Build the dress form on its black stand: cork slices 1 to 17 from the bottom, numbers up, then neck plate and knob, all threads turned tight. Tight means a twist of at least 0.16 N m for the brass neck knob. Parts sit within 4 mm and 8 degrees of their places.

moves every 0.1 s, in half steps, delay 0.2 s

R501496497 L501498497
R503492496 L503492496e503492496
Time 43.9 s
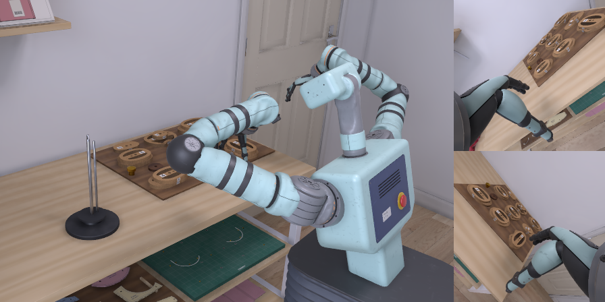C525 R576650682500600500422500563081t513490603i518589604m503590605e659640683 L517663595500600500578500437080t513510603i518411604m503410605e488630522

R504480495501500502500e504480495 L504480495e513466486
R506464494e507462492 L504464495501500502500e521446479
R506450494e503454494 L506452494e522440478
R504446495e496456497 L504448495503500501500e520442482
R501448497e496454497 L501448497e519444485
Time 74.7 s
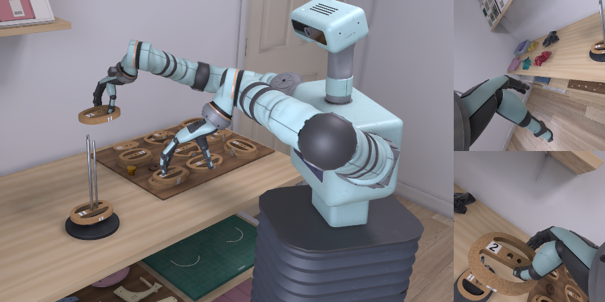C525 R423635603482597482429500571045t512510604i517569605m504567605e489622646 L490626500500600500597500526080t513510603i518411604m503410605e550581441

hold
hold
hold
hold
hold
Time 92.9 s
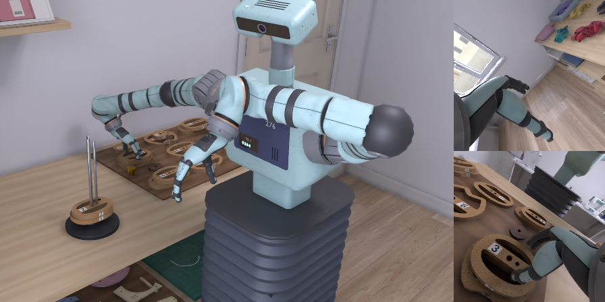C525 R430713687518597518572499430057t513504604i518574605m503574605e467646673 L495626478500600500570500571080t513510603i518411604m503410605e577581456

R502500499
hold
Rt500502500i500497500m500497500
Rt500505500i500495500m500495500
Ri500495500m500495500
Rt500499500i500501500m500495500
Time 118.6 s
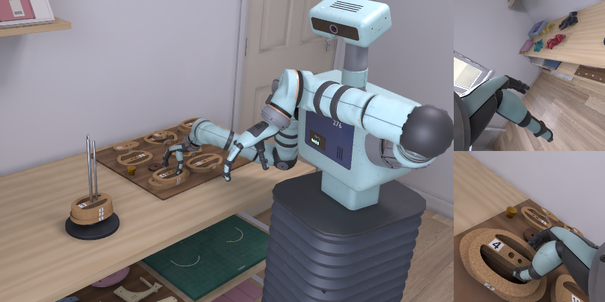C525 R467716668482597481426500567049t513509605i518571606m504569605e565691656 L522626499500600500586500551080t513510603i518411604m503410605e595581458

Rt501516498i500489499
hold
R503492501t501519498i499489499
R502470499
R501446497t501521497i499487499m500493499
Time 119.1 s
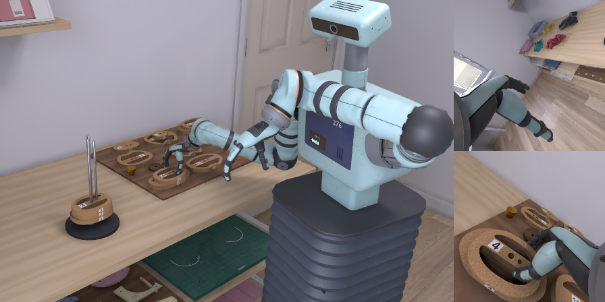C525 R467716668482597481426500567048t512509605i518570605m504568605e565691656 L522626499500600500586500551080t513510603i518411604m503410605e595581458

R492432486
R482424471
R472418458
R466416448e417500478
R464414444
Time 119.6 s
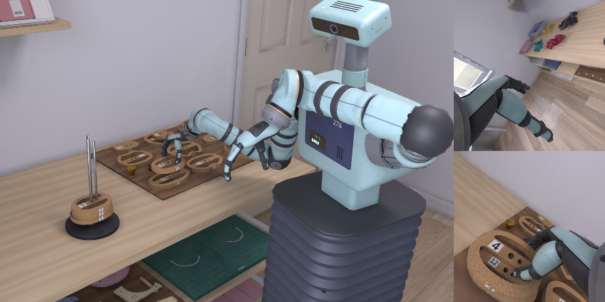C525 R465702664482597481426500567048t512509605i517570606m503568605e558691655 L522626499500600500586500551080t513510603i518411604m503410605e595581458

R464414444
R464414444
R464414444
R464414444500502500500
R464412444
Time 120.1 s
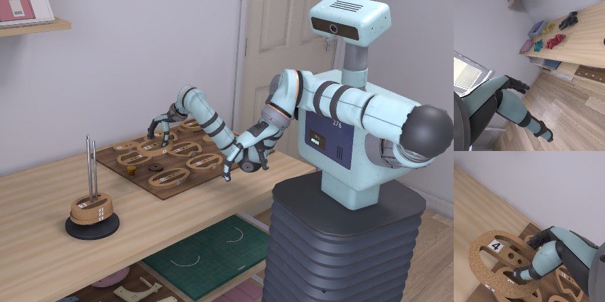C525 R455679650482597481426500568048t512509605i517570606m503568606e532690644 L521626499500600500586500551080t513510603i518411604m503410605e595581458

R465412446
R464414444e421436400
R463416443e433430400
R462420439501500502500e445426414
R456428433e459430427
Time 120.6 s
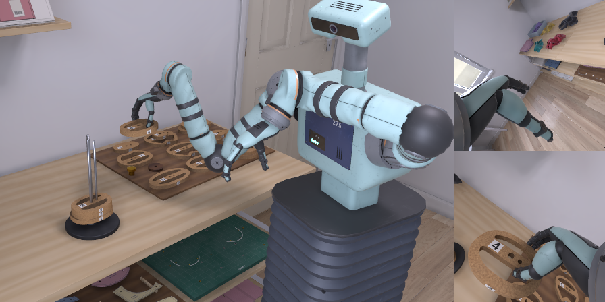C525 R444656634482597481427500568048t512509605i517570606m503568606e506677618 L521626499500600500586500551080t513510603i518411604m503410605e595581458

R453436428e470434439
R448452423e479446454
R445464418
R443476415
R444486416
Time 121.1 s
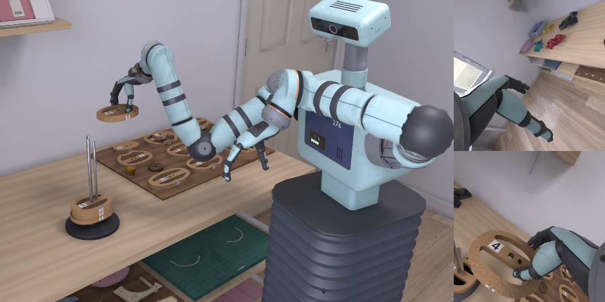C525 R431639615482597482427500568047t512509605i517570606m503568606e495658598 L522626499500600500586500551080t513510603i518411604m503410605e595581458

R452494430
R464496447
R483498473
R496498493
hold
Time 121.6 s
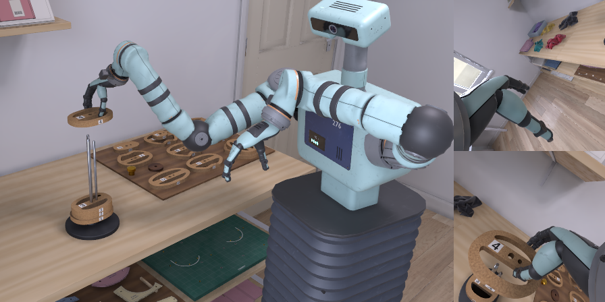C525 R417635595482597482427499568047t512509605i517570606m503568606e492648594 L521626499500600500586500551080t513510603i518411604m503410605e595581458

hold
hold
hold
R504498503
hold
hold
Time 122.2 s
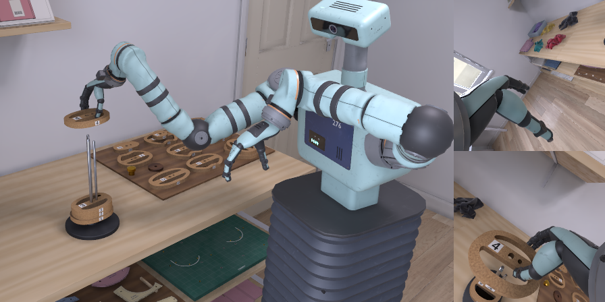C525 R416635594482597482427499568047t512509605i517570606m503568606e492648594 L522626499500600500586500551080t513510603i518411604m503410605e595581458

hold
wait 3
R501518502498500501500e502516515
R501538502
R502542503498502501500
R502538503
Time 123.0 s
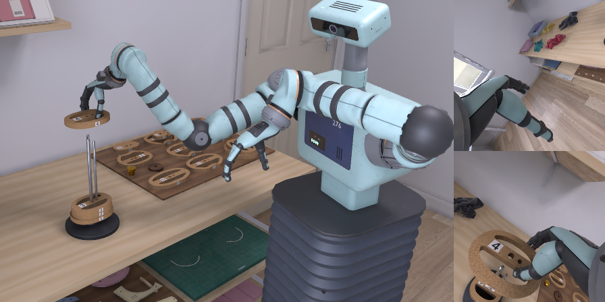C525 R417637594481596481427499568047t512509605i517570606m503568606e492649595 L522626499500600500586500551080t513510603i518411604m503410605e595581458

R503526501498500501500
R503516501
R503514501
R503514501
R503510501
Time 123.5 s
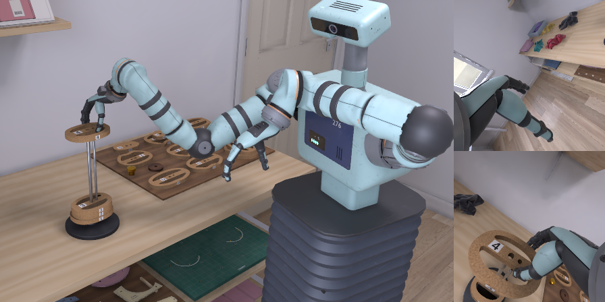C525 R416647594481596480427500569047t512509605i517570606m503568606e495656598 L522626499500600500586500551080t513510603i518411604m503410605e595581458

R503508501
R503506501
R502504499
R502504499
R500504500
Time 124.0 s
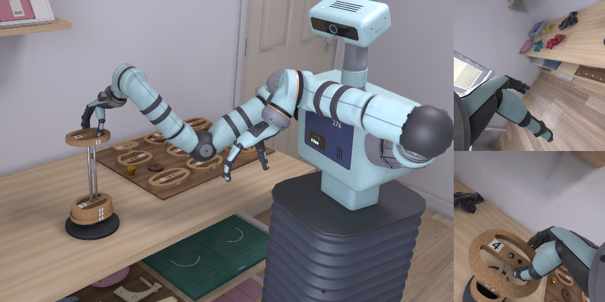C525 R416650594481596480427500569047t512509605i517570606m503568606e496659599 L522626499500600500586500551080t513510603i518411604m503410605e595581458

R501502502
hold
hold
hold
R503506501
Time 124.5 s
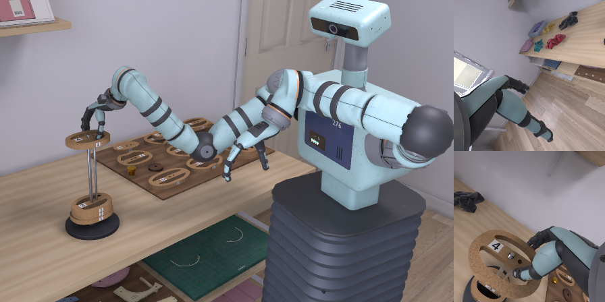C525 R416652594481596480427500569047t512509605i517570606m503568606e496659599 L522626499500600500586500551080t513510603i518411604m503410605e595581458

R503518501
R503536501e509524520
R501554502
R502574503
R501586502
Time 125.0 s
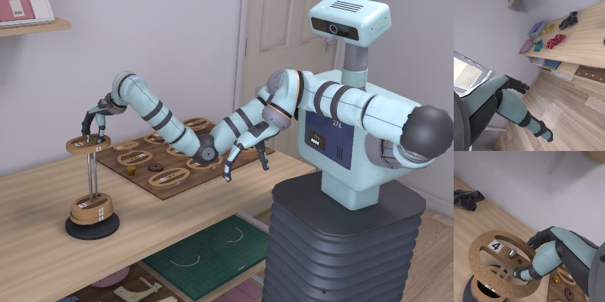C525 R417656594481596480427500569047t512509605i517570606m503568606e498662601 L522626499500600500586500551080t513510603i518411604m503410605e595581458

R501592502
R502592503e525536537
R502592503e523532537
R501590502e521526530
R501576502e515520523
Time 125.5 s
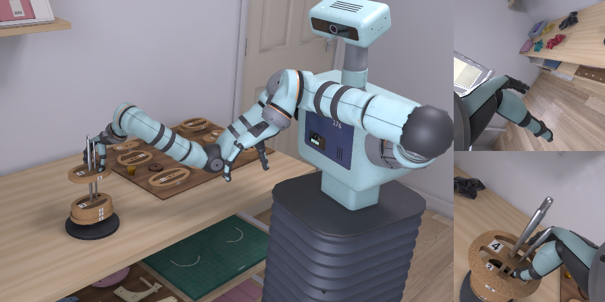C525 R416680594481596480427500569047t512509605i517570606m503568606e505673609 L522626499500600500586500551080t513510603i518411604m503410605e595581458

R501556502
R502536503
R501520502t502516498i500490499m500494499
R501510502t500506500i500497500m500498500
R501504502t500499500i500501500m500501500
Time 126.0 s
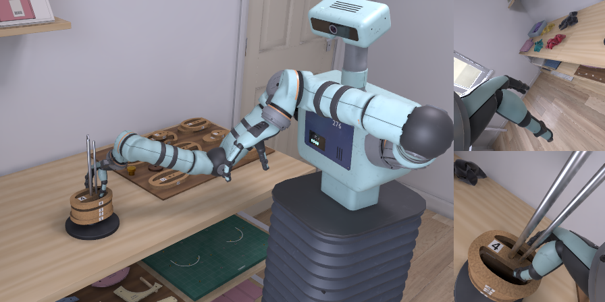C525 R416699594481596480427500569047t512509605i517570606m503568606e509679615 L522626499500600500586500551080t513510603i518411604m503410605e595581458

Rt500499500m500502500
Rt500499500i500502500m500502500
Rt500498500i500503500m500503500
Rt500496500i500505500m500507500
hold
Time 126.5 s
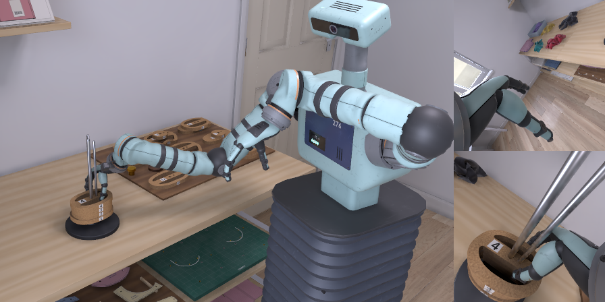C525 R416701594481596480427500569052t512506605i518571606m503569606e509679615 L522626499500600500586500551080t513510603i518411604m503410605e595581458

Ri500502500
R503494501t501500500
hold
hold
hold
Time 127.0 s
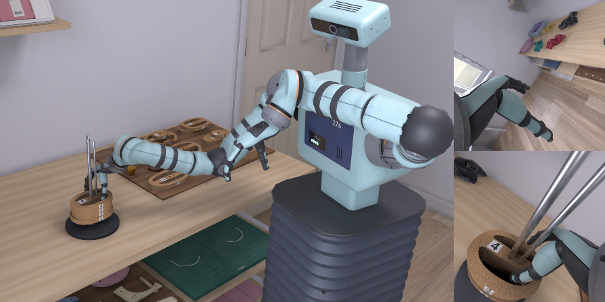C525 R416701594481596480427500569061t512502605i518576606m503576606e509679615 L522626499500600500586500551080t513510603i518411604m503410605e595581458

R503478501
R505462504
R519464517
R536474535
R553482555
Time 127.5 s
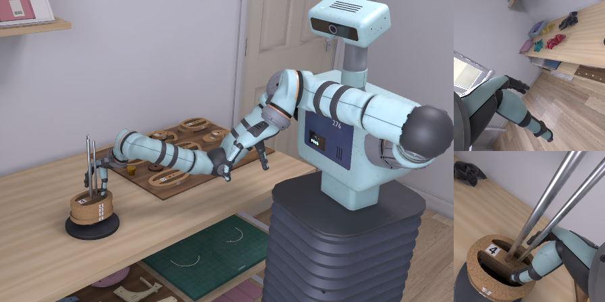C525 R417696594481596480427500569061t513503605i518576606m503576606e509679614 L521626499500600500586500551080t513510603i518411604m503410605e595581458

R564488570e548534533
R569492578500504500500e550534536
R570494580502510499500t500499500e551530534
R566496582501514497500e545524544
R562498582501518497500e543520540
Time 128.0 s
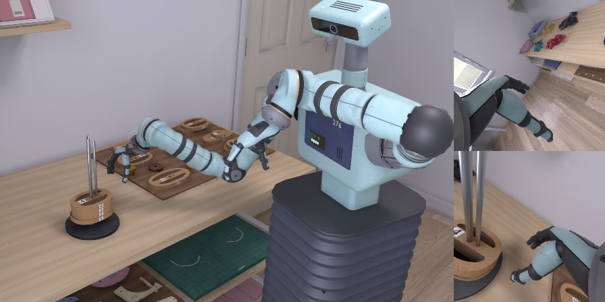C525 R433693612480596480429499570061t513503605i518576606m503576606e520687621 L522626499500600500586500551080t513510603i518411604m503410605e595581458

R559502586502526499500e542516538
R558502587500530500500e540512539
R557502590499532498500e538510527
R557504590501534497500e533508527
R554506589502536499500e532506533
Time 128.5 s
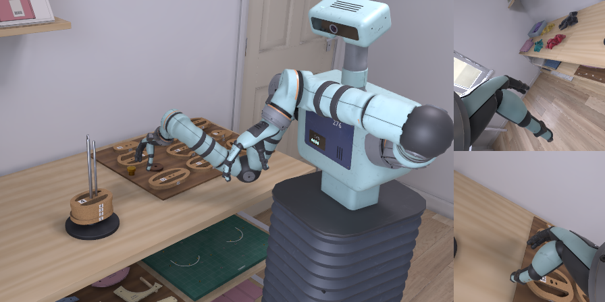C525 R449693635476596485445500584061t513502605i518576606m503576606e533692632 L522626499500600500586500551080t513510603i518411604m503410605e595581458

R554504589502536499500e532506525
R554504589502534499500e528504514
R554504589501534497500e526504510
R557504585499536498500e525502509
R558504584500536500500e525502509
